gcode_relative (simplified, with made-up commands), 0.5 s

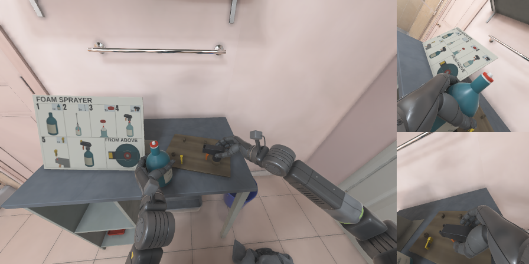R 536 -165 86, 26 78 -58, 95 -32 0, 42, tips 15 18 124, 21 75 125, 4 75 125, -12 76 122, -27 78 109. L 502 69 103, 89 -42 -18, -43 -90 -2, 71, tips 16 2 125, 21 -83 125, 5 -84 126, -12 -87 122, -27 -87 109. Base. Head -9 29. Camera 171 -15 486, 77 -13 -62, -15 -99 2

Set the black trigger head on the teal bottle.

T1 G91 G1 X0.3 Y0.1 Z0.1 A0.0 B0.0 C0.0 S23.9
T1 M100 (thumb) 0.2 4.7 0.1
T1 M100 (index) 0.0 -6.4 0.0
T1 M100 (middle) 0.0 -6.4 0.0
T1 M100 (ring) 0.0 -6.5 0.0
T1 M100 (little) -0.1 -5.2 0.0
T2 G91 G1 X0.0 Y0.0 Z0.0 A0.0 B0.0 C0.0 S55.8
